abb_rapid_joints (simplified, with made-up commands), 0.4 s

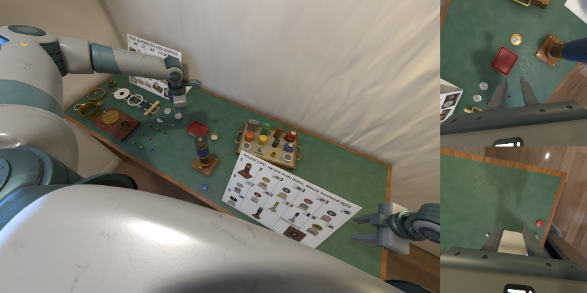R joints 50 84 -93 132 -125 63 -25, 317 -434 142, 1 0 -100, -99 15 -1, 51. L joints 83 56 -110 104 80 -66 -9, 556 358 178, 0 0 -100, -87 -50 0, 35. Torso joints 885. Base. Camera 117 22 812, 47 17 -87, 34 -94 0
T_ROB_R: MoveAbsJ [50.4,84.2,-92.7,132.2,-124.5,62.6,-24.6], v10, fine, tool0;
T_ROB_R: g_MoveTo 51.4;
T_ROB_L: MoveAbsJ [83.2,55.7,-109.5,103.5,79.6,-66.5,-9.4], v10, fine, tool0;
T_ROB_L: g_MoveTo 35.4;
Set_torso [884.5];
Set_base [0.0,0.0,0.0];

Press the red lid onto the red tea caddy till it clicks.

T_ROB_R: MoveAbsJ [36.8,83.6,-99.6,136.9,-147.6,57.1,1.1], v300, fine, tool0;
T_ROB_L: MoveAbsJ [83.2,55.6,-109.5,103.4,79.7,-66.5,-9.4], v10, fine, tool0;
